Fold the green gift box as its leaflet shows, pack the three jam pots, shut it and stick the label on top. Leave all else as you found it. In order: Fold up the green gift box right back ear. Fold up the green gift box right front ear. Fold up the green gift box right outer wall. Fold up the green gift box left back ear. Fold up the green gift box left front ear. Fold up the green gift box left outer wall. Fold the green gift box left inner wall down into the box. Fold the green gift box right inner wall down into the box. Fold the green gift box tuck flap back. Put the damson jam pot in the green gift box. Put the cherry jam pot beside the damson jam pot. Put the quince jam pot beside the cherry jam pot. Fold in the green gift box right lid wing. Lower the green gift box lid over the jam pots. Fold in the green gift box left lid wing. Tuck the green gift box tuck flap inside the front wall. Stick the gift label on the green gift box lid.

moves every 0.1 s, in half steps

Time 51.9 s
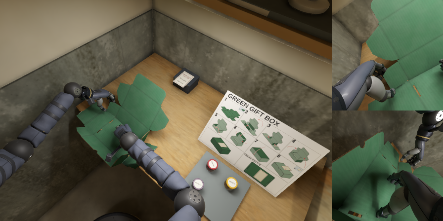C556 R452709349514598516431498572090t514494624i521599625m503598625r487599622l473598606e520652270 L423702394514599490434501425040t515480625i521425625m504426625r488425622l473423609e365663313

L481470466
Rt508508502 L488476462503498497500
Rt508509502 L497482455512498490500
Ri500496501 L504490451514498485500i500503500r500501500l500501500
L512500448510498486500
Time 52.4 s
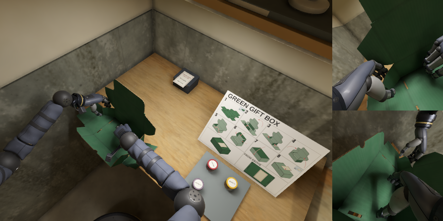C556 R452709349514598516431498572090t514494624i521599625m503598625r487599622l473598606e520652270 L421696382521598498437513424040t515480625i520425626m504426625r488425622l472424609e353668302

Rt508510502i500495502 L517510453507496488500t500496499i501502499r500506500l500505500
L524514463505496490500t500489498i501505499m500502500l500505500
L529518472504492493500t501481496i500508498m500505499l500504500
Rt509510502 L529520479502488493500t502476492i500513497m500507498
L532520482503488495500t502483495i500510498m500506499r500502500l500503500
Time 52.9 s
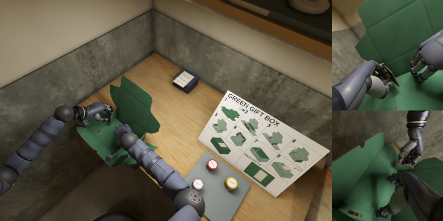C556 R452709349514598516431498572090t514494624i521599626m503598625r487599622l473598606e520652270 L428700374529596505444521420008t517458619i520437623m504432624r488431622l472429609e352675291

L536524487508492498500t501487495i500509498m500506499r500503500l500503500
Rt509511502 L539528490513496500500t500497500i500504500r500505500l500505500
Ri500495500 L539532497515496502500t500494498i500506499m500505499
L532526501513498502500t500500501i500502500m500503500
Lt498517507i501495503m500498503
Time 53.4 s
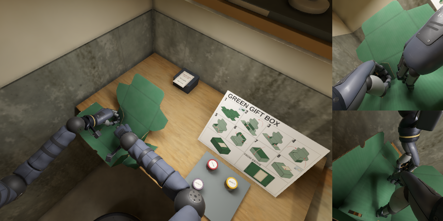C556 R452709349514598516431498572088t515495624i521598625m503598625r487599622l473598606e520652270 L437706372528594517447530421000t517453618i520442623m504439623r488436622l472434609e360681285

L494494506500502500500t498519507i501493503r500499500l500499500
L472474511494504500500m500497501e481488514
L460460520493506498500t500509501i500493501m500497500r500496500l500496500e470478526
L456458534493508498500i500494501
L460464546492508502500t500505500i500493500m500495500r500495500l500495500
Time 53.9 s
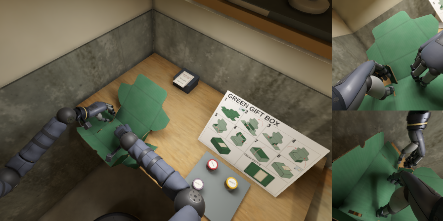C556 R452709349515598516431498572088t515495624i521598625m503598625r487599622l473598606e520652270 L428697377530595511443527422026t515473625i521432626m504433625r488433622l472430609e354677290

L468472554495510504500i500497500
Rt509511501i500497501 L480484544496508501500
L491494524498504501500i500501500
L498500507t500501500
Rt508510501i501498501
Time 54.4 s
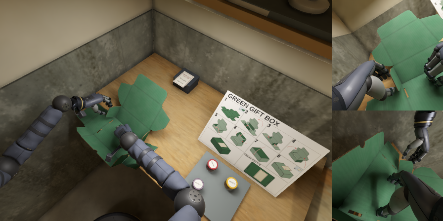C556 R452709349515598516431499572087t516497624i521598626m503598625r487599622l473598606e520652270 L425694384529596507439524424031t515476625i521430626m504430625r488430622l472428609e352671299

hold
Rt507508501
L489498493499500502500
L452484466495502510500
Rt506507502i500499500 L415474440492502515500m500501500
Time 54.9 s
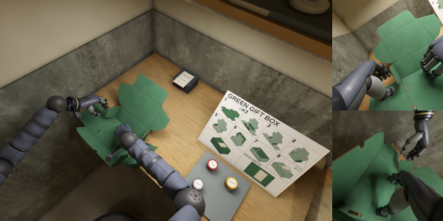C556 R452709349514598516431499572086t516497624i521597626m503598625r487599622l473598606e520652270 L418691379524597505438520424031t515476625i521430626m504430625r488430622l472428609e348670297

Rt506506502 L397480423493502512500
L397492414497502509500t500499500i500501500r500501500l500501500
Rt506506501i501500500 L407502415500502506500e413472412
L425516425501500504500e435480409
Rt506505501i501501500 L449540449504500501500e463494419
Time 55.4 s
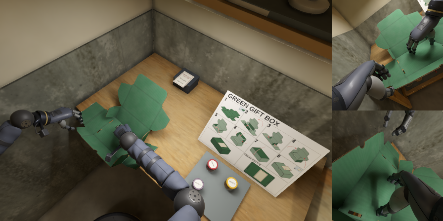C556 R452709349515598516431499572086t516497625i521597626m503598625r487599622l473598606e520652270 L393692357518598505436516424030t515475625i521431626m504431625r488431622l472429609e324663276

L473556473505500496500e490508438
Rt505504500 L493552496506500494500
Ri501501499 L508538512508498491500
Rt505503500i501502499 L518526524510498491500
L521514527510498493500
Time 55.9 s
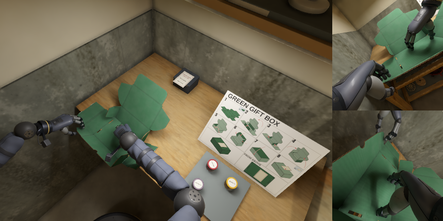C556 R452709349515598516431499572087t516496624i521598625m503598625r487599622l473598606e520652270 L394702358525596513439526426029t515475625i521431626m504431625r488431622l472429609e325667267

Rt505503501 L523498528507500496500
L525482528505500496500
Rt505503501i500501500 L525472528503500497500
Rt505503501 L528468523503500495500
L534470517502504493500
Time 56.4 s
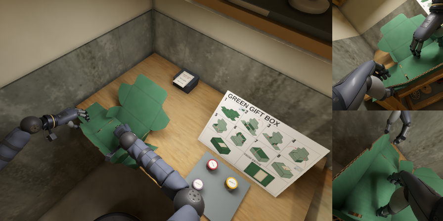C556 R452709349515598516431499572088t515496624i521599625m503598625r487599622l473598606e519652270 L400697365528594517440531427031t514477625i521431626m504431625r488431622l472429609e330669273

Rt505502501 L540476509502508491500
L544486499499510490500t502498499
L543496491498510492500t502497499
L543502485496508495500t503497499
L544508480493508498500
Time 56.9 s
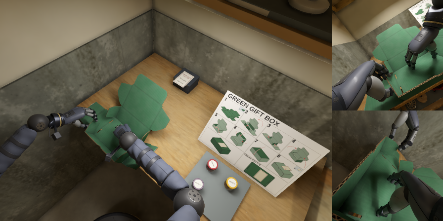C556 R452709349515598516431499572088t515496625i521599625m503598625r487599622l473598606e519652270 L412693363537592513436535432029t513474624i521431626m504431625r488431622l472429609e333671277

Rt505502500 L542514479487506504500t504499500
Ri500500501 L539524476479504513500
Ri500499501 L534530475474502518500t504500501
L528532475475498522500t503500501
Rt505501501 L518532476478496523500t502501501
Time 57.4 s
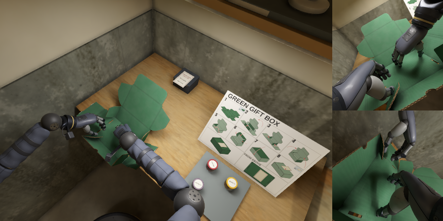C556 R452709349515598516431499572088t515496624i521599626m503598625r487599622l473598606e519652270 L420700355523597493431511428028t516473624i521431626m504431625r488431622l472429609e339672283

L509528481481496520500
Ri500499499 L503516491t501502501
L499498502500500500500
Rt505501500 L488476514514502490500t500502500e484500482
L474458525525504480500t499502500
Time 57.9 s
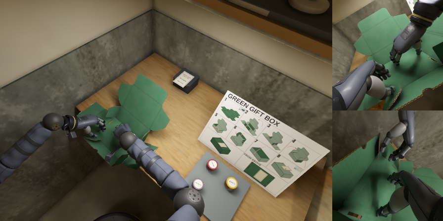C556 R452709349515598516431499572088t515495625i521599625m503598625r487599622l473598606e519652270 L419699355521597494431511428029t517474625i521431626m504431625r488431622l472429609e340672284

Ri499499500 L463452528531502478500t498502500
Ri499499501 L452456529530500481500
L444468521524498484500
L446480514516498491500t499500500
Rt506501500i500499500 L469492507
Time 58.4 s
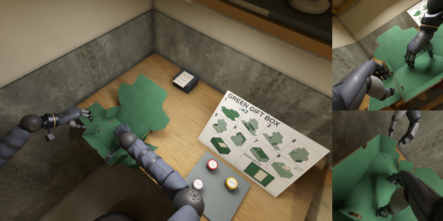C556 R452709349515598516431499572088t515496624i520599626m503598625r487599622l473598606e519652270 L406690361535593515435535433030t515476625i521431626m504431625r488431622l472429609e329668275

L491500505502500499500
hold
hold
hold
Rt506501501 L453502489i500499500m500499500r500499500l500499500
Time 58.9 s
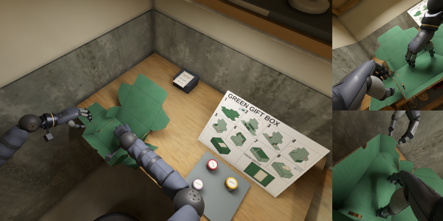C556 R452709349514598516431499572088t515495624i521599625m503598625r487599622l473598606e519652270 L405690361535592515435536433030t515476625i521431626m504431625r488431622l472429609e328667274

Ri501499501 L410508477500496494500t500503500i500497500m500497500r500496500l500496500e456476436
L415536469503480470500t500511500i500489500m500489500r500489500l501489500e495516389
Ri501499500 L443570469507464446500t500503500i500498500m500498500r500498500l500498500e556562362
L464596478507462446500t500508500i500493500m500493500r500493500l500493500e597578381
Rt505500500 L481608487504468459500t500507500i500493500m500493500r500493500l500493500
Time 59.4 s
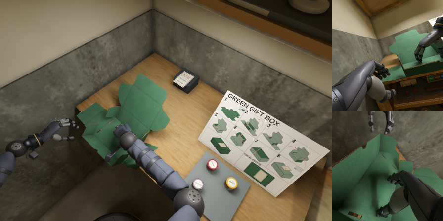C556 R452709349515598516431499572088t515496625i521598625m503598625r487599622l473598606e520652270 L388705354560574530469556423047t515484625i521422626m504422625r488422622l472419609e334675247

L498614501502482479500m500493500
L509614508
L513594515500500500500
L516568518
L522536525
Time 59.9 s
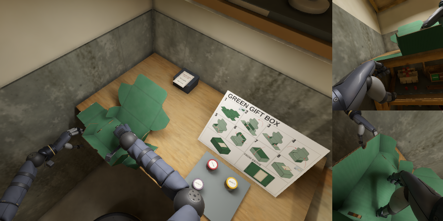C556 R452709349514598516431498572088t515495624i521598625m503598625r487599622l473598606e520652270 L390729357563570534477559422057t515489625i521417626m504417625r488417622l472414609e355686249

L528512531
Ri500500501 L529500533
Ri500501500 L523496528
L510476520499502502500
L497452511499504502500
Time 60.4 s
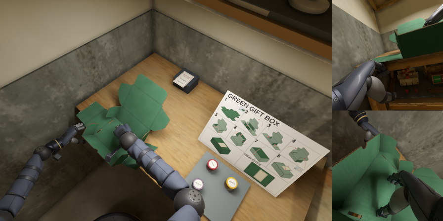C556 R452709349514598516431498572088t515495624i521598626m503598625r487599622l473598606e520652270 L395726364562571533475558423057t515489625i521417626m504417625r488417622l472414609e357686255

L496440501497508505500e441478499
L503436497496510507500i500500499
L510434497494514508500
Rt505501501 L515436500494518506500i500498499
L518434511494526506500
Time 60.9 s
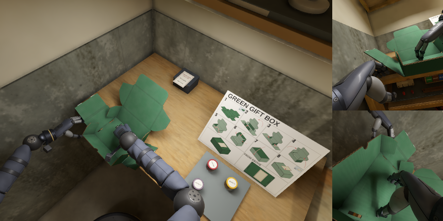C556 R452709349515598516431499572089t515495625i521599625m503598625r487599622l473598606e520652270 L397709363561576521461552424057t515489625i521419625m504417625r488417622l472414609e341679258

L523434520494534506500
L525446528496538507500i500498500
Rt505502500i501499500 L532462528498538509500i500498500
L546478521507538510500
L558492514514538512500i500499501
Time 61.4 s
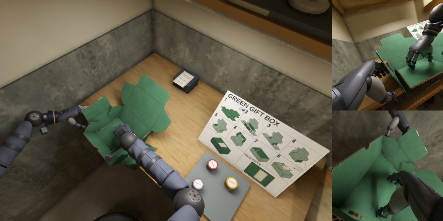C556 R452709349515598516431498572090t515494624i521599625m503598625r487599622l473598606e520652270 L406698368558581501433548444057t515489625i521417625m504417625r488416622l472414609e337672280

L565500499519544513500
L560502490519546515500
Rt505503501 L538502493512530511500i501498500
L512500498503506503500
Rt505504501 L482502510491478492500i502495500
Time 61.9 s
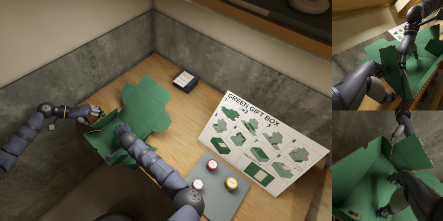C556 R452709349515598516431498572090t515494624i521599625m503598625r487599622l473598606e520652270 L415698367551586497419547466057t515489625i520419625m504417625r488416622l472414609e343671291

Ri501498501 L459504523481458485500i502495500
L445512533478452484500
L442522536479454487500
Rt506504501 L448528535483460491500
L455528530485468492500i499502500
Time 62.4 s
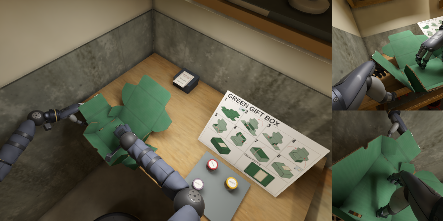C556 R452709349515598516431498572089t515494624i521599625m503598625r487599622l473598606e520652270 L401702376562579504446546429058t515489625i522415625m504417625r488416622l472414609e340673282

L474518518493482496500
L492508507498494499500
Ri501497500 L501502502500498500500i500501500
hold
Rt506505501
R506508498t503507501i500493501m501496500r500496500l500496502 Lt500502500i500498500m500497500r500497500l500498500
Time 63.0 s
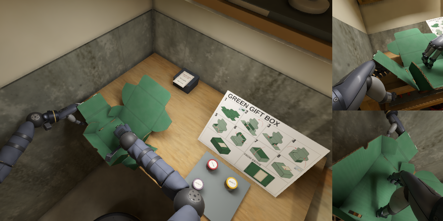C556 R452709349515598516431499572089t515494624i521599625m503598625r487599622l473598606e520652270 L399704377562578506451545425057t515489625i521417625m504417625r488416622l472414609e340674281

R508466498494500508500t501513500i500486500m501488500r500488500l500489504 L499500496497498497500
R513418500486500515500t500513500m500488500r500488500l500489503 L497500490494496494500t500505500i500495500m500495500r500496500l500496500
R523396501472496525500t498510500i500489500m500488500r500488500l500490501e529456512 L496500487491494492500r500497500
R535404500459490536500t499511500i500487500m500488500r500488500l500488500e520462511 L495500483491494490500i500497500m500497500r500497500l501499500
R570426497471480528500t500511500i500488500m500488500r500488500l500489500e532470496 L497500482490494488500t500504500i500497500m500497500r500496500l500497499
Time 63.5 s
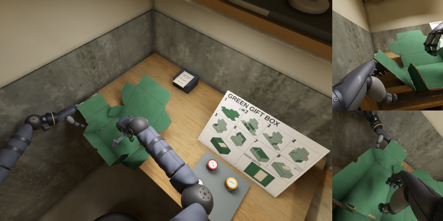C556 R457691348497600495429501570055t515511625i521580625m504581625r487581622l473581609e525644272 L398704374567574504457543421067t515494625i521412626m504412625r488411622l472410609e339675278

R605448493493470511500t500510500i500495500m500495500r500495500l500495500e550474479 L497500482490492486500i500496500m500496500r500496500l500497499
R598476491504474501500t500503500i500497500m500496500r500496500l500498500 L496500480488492487500t500505500i500496500m500496500r500496500l500496498
R565492493506484498500t500503500i500497500m500497500r500496500l500498500 L496500478488492489500i500496500m500496500r500496500l500497499
R528518496502492499500t500501500i500499500m500499500 L494500481490494488500t500505500i500496500m500496500r500496500l500496498
R506538498t500510498i500495499m500497499r500497500l500498500 L493502483490494488500i500496500m500496500r500496500l499495498
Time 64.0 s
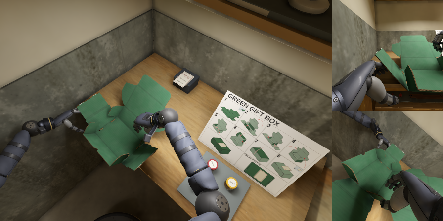C556 R476685346494600494417498556037t515520625i521572625m504572625r487572622l473574609e534641267 L397703369575566502468539414080t515501625i521406626m504406625r488405622l473406607e338676271

R496548499t500501500i499500500m500499500 L494502487491494490500t500504500i500496500m500496500r500496500l499495498
R497546497t500508498i500496499m500497499r500495500l500495500 L497502489493494492500
R499530496t500499501i500500501m500499501r500498500l500499500 L500500492l500498499
R501512498t500503501i500497501m500496501r500494500l500495500 L500500494498500499500
Ri500497501m500496501r500494500l500495500
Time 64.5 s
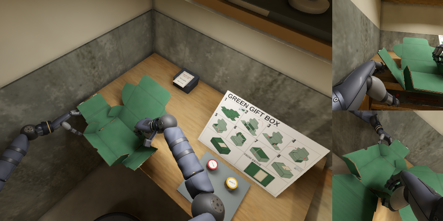C556 R476694346494600493417498555029t515526624i521569626m504569626r487567622l473570609e532645266 L397703366579562501473536411088t515505625i521401626m504402625r488401622l472401605e338677268

Rt500505500i500494500m500494500r500494500
Rt500506500i500493500m500494500r500494500l500495500
Rt500505500i500493500m500494500r500494500l500495500
Rt500505500i500493500m500494500r500494500l500495500
Rt500506499i500493499m500494499r500494500l500495500
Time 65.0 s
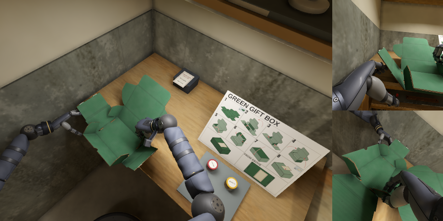C556 R476694346494600493417498555012t515533625i521559626m504560626r487557622l473561609e532645266 L397703366579562501473536411088t515505625i521401626m504402625r488401622l472401605e338677268

Rt500506499i500493499m500494499r500494500l500495500
Rt500505500i500494500m500494500l500495500
Rt500502500m500495500l500495500
Rt500503499i500497499m500500499r500497500l500494500
Rt501514494i499492496m500499498
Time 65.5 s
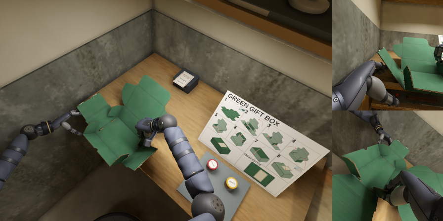C556 R476694346494600494417498555001t515537625i521552626m504552625r487551622l472553609e532645266 L397703366579562501473536411088t515505625i521401626m504402625r488401622l472401605e338677268

Rt503525489i499487494m500496497
Rt503528486i499484492m500494497r501495498
Rt503526488
Ri495483492r501494497l500499500
Rt500528487i492486493
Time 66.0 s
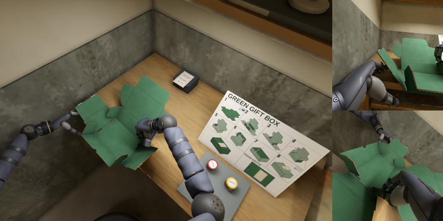C556 R476694346494600494417498556000t518538624i528550625m504551623r487549622l472551609e532645266 L396703366579562501473536411088t515505625i521401626m504402625r488401622l472401605e338677268

Ri492486493m501497499
hold
Rt501526488i498482492m500496498r502496498
hold
R499498498
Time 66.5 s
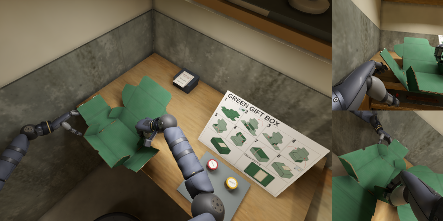C556 R476694346494600493417498555000t516541623i516554626m504551624r488547621l472550609e532645266 L396703366579562501473536411088t515505625i521401626m504402625r488401622l472401605e338677268

L499498498
R499498498
Rt501523489i503480491m501495497r500498499
hold
hold
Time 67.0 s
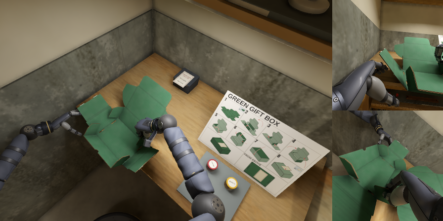C556 R475694345494600493417498555000t517541623i521554626m504551624r488547621l472550609e532645265 L396703366579562501473536411088t515505625i521401626m504402625r488401622l472401605e338677268

hold
hold
R495502485508500491500
R489504470518500482500
R481506466521500479500t498524489
